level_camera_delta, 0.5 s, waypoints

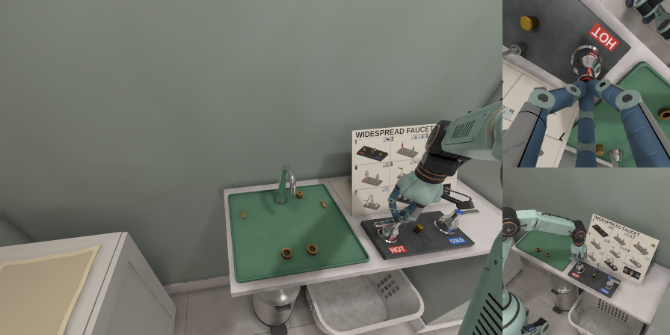R 429 483 378, 0 100 0, -96 0 -27, 0, tips 0 -7 148, 6 3 148, -6 3 148. Base. Camera 604, 0 63 78, 100 0 0

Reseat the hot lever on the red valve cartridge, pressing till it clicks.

R500498500500500500500t500496498i501502498m498501498 B500500500
